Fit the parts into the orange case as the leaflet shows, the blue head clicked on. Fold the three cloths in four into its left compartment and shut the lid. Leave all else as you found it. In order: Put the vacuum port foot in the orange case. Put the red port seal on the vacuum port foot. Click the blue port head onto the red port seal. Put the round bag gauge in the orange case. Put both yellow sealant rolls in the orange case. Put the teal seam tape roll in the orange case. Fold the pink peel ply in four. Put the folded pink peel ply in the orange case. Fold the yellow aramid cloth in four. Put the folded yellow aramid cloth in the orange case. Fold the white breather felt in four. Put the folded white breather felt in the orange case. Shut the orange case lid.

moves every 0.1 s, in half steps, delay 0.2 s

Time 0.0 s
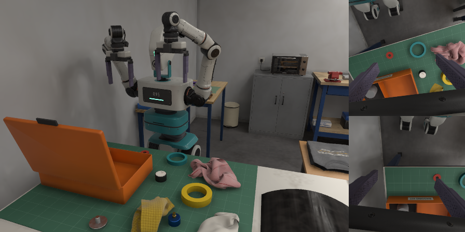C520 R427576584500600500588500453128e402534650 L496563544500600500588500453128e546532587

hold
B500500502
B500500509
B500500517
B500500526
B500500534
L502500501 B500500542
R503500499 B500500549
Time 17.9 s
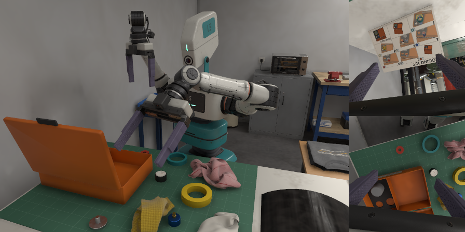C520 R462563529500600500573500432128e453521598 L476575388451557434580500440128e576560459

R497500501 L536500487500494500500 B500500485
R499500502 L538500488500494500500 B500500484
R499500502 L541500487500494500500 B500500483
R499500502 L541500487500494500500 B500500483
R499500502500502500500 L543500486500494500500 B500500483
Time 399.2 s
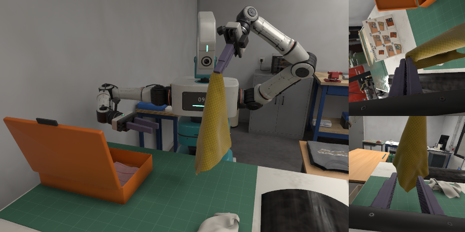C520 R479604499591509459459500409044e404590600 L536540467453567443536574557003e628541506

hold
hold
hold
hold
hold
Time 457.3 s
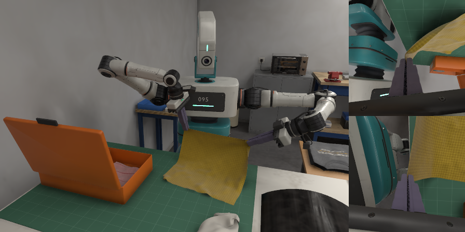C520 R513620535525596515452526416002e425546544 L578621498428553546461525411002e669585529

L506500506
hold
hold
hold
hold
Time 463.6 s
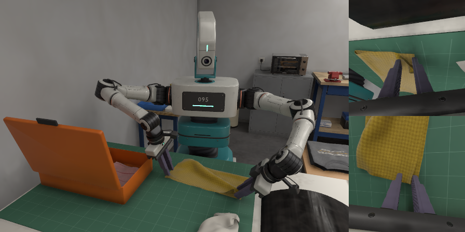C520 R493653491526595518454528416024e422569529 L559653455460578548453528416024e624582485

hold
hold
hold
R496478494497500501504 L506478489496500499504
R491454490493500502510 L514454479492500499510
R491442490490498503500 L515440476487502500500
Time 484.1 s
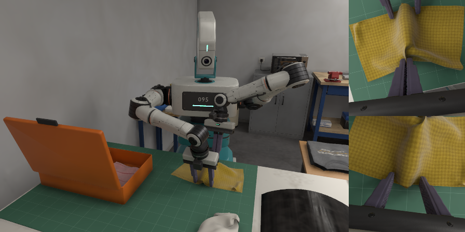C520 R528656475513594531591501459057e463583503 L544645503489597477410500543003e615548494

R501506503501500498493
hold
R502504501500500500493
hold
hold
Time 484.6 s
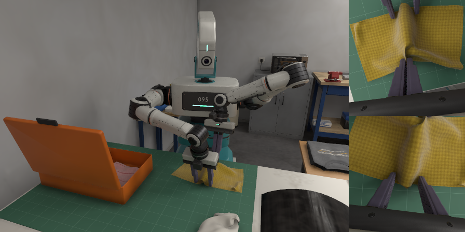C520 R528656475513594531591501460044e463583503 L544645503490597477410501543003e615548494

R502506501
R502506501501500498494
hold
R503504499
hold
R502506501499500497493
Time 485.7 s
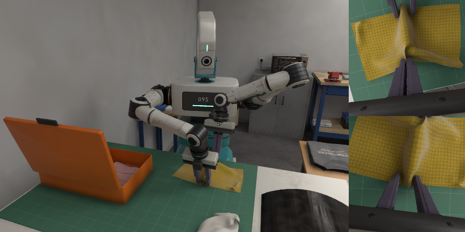C520 R528656475514594531591500459032e463583503 L544645503489597477410501543003e615548494

R502506501
hold
R502504501501500498493
hold
hold
hold
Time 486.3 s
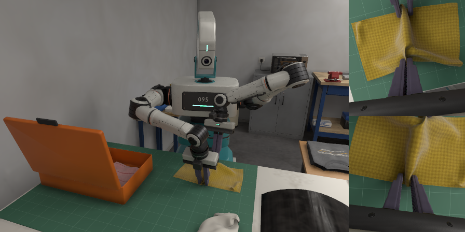C520 R528656475513594531591501459019e463583503 L544645503490597477410501543003e615548494

R503506499498498499493
hold
R503504499500500500500
hold
hold
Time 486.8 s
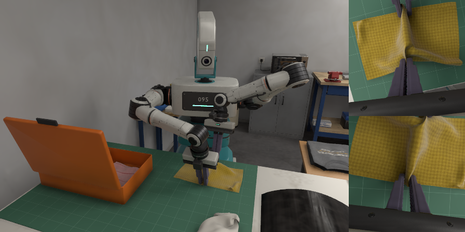C520 R528656475513594531592500460012e463583503 L544645503490597477410501543003e615548494

hold
R500502500499500497494
R500500500499500497494
R500500500501500498494
R502500501
hold
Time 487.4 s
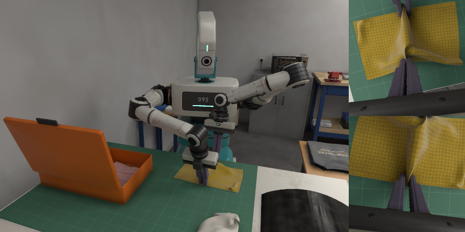C520 R528656475514594531592500460006e462583503 L544645503489597477410500543003e615548494

hold
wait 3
R500484500498506499500 L502492501502506501500
R496466499497514501500 L501484503503510499500
R494448498497518501500 L499474502504512499500
R491436497497520501500 L497466501504516499500e525492513
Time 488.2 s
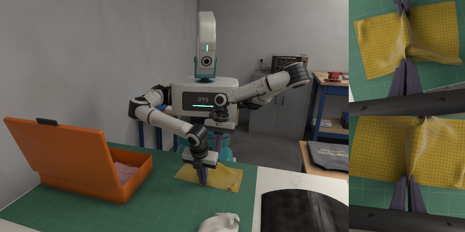C520 R529654475515594531591499458004e462583503 L544644503489597478411500545003e617548494

R486430497497518501500 L499454497503516497500
R482430498499516502500 L497446497503514497500
R479432499499514502500 L494440494503514499500
R477432498497512501500 L493438491503514499500
R477432500497514501500 L493436489503514497500
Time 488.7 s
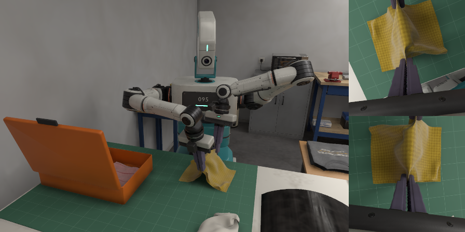C520 R525637475518595525582499443004e456573506 L544633503488598482417500556003e622546498

R476432502499514502500 L493436489503514497500
R477434500499516502500e487462519 L493436489501516498500
R477434500499518502500e486462521 L491438488500518500500
R474434501499518502500e486466521 L489436488500518500500
R474434501502518501500e489468519 L489436488501518498500
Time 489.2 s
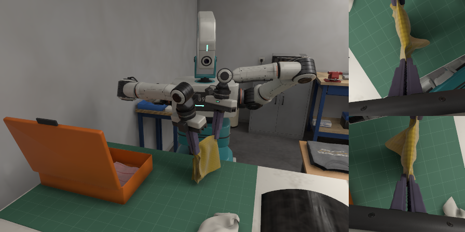C520 R519618475520596521574499433004e450563511 L542615500487598486426500567003e625545500

R474434501500518500500 L488436485501518498500
R474438501499516502500 L489436483501516498500
R480452503499512502500 L490448486500514500500
R485466501500510500500 L494466492500510500500
R492482499 L498484495
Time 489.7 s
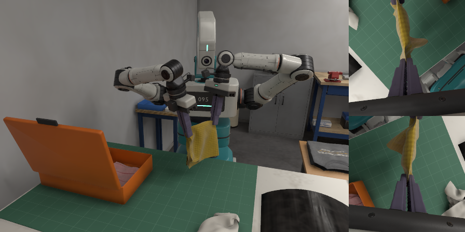C520 R512600475522596517561499421004e447555517 L539597496486598489438500579003e623542501

Le498494506
hold
hold
hold
hold
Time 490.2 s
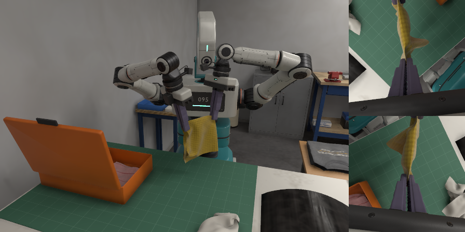C520 R510595475523596516558499418004e446553518 L538593495486598490442500581003e622541502

hold
hold
hold
hold
hold
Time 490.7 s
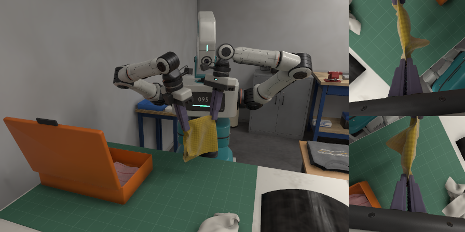C520 R510595475523596516558499418004e446553518 L538593495486598490442500581003e622541502

hold
hold
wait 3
B500500499
B500500491
B500500477
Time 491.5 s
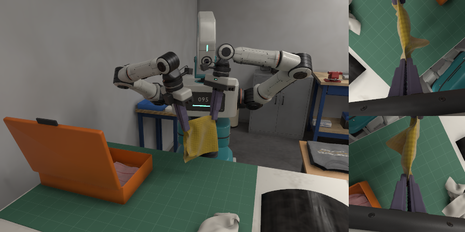C520 R510596475523596516558499418004e446553518 L538593495486598490442500581003e622541502

R497500501 L497500501500502500500 B500500461
B500500448
R496500501 B500500439
R497500501 L498500499 B500500434
B500500433
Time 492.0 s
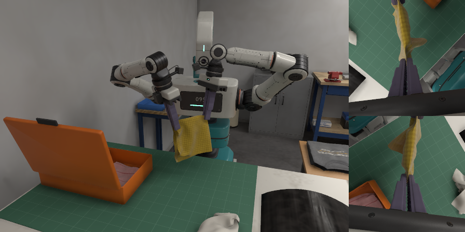C520 R499596479524596513548500412004e440553529 L529593496484598492452500588003e613541493

B500500436
B500500443
B500500453
B500500467
R503500499 B500500484
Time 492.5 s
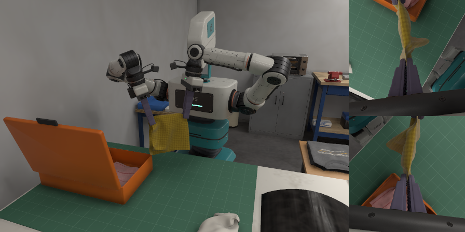C520 R475596493527596506526499403004e430553555 L508593501483598496475500597003e589541478

R503500497 L503500499
hold
hold
hold
hold
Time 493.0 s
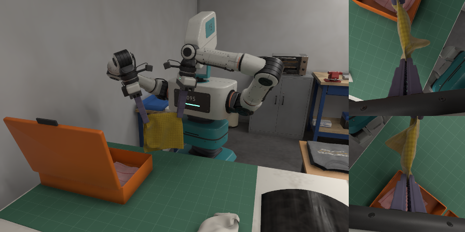C520 R470596496527596505520499402004e429553561 L504593503483598497481500598003e583541475

hold
hold
hold
hold
hold
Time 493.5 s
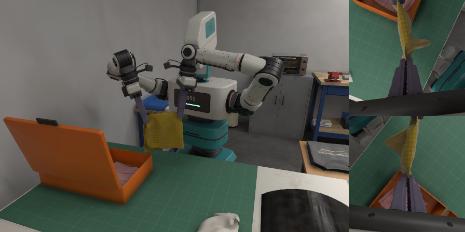C520 R470596497527596505520499402004e429553561 L504593503483598497481500598003e583541475

hold
hold
hold
hold
hold
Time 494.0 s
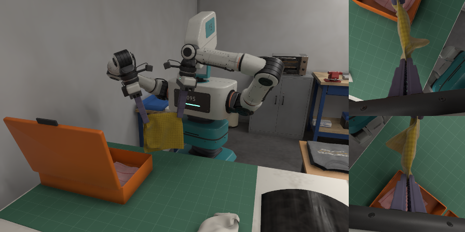C520 R470596497527596505520499402004e429553561 L504593503483598497481500598003e583541475

hold
hold
hold
hold
hold
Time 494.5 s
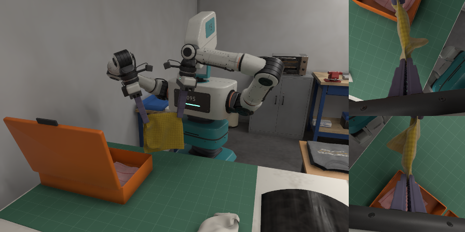C520 R470596497527596505520499402004e429553561 L504593503483598497481500598003e583541475

hold
R489500507500504500500 L489500502500504500500
R474500514500510500500 L476500502500510500500
R459498521500516500500 L463500504500516500500
R449498524500518500500 L454500505500518500500
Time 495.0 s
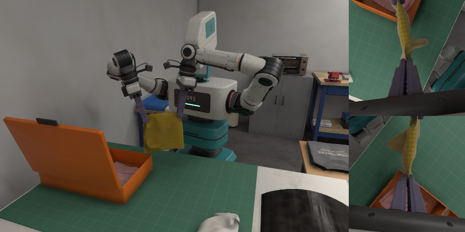C520 R469596497527596505519500402004e428553562 L503593503482598497482500598003e582541475

R448498526500520500500 L450500504500520500500
R448500526502520501500 L448500503499520502500
R446500526502520501500 L448500503499520502500
R448500526500520500500 L446502502500520500500
R445500529500520500500e480502546 L442502503500520500500
